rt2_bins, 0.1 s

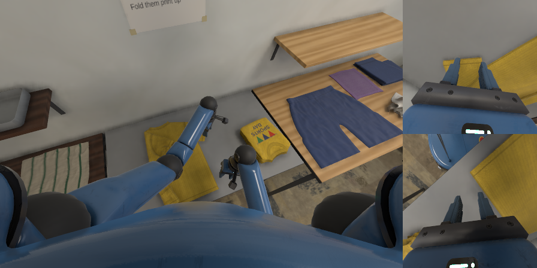R 297 -117 82, -6 18 -98, 10 98 18, 38. L 551 -33 70, 0 0 -100, -90 43 0, 44. Base. Head 0 60. Camera 97 0 821, 50 0 -87, 0 -100 0

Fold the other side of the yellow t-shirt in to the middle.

0 124 133 126 124 125 141 161 133 129 128 128 128 135 134 128 128 128 128 128
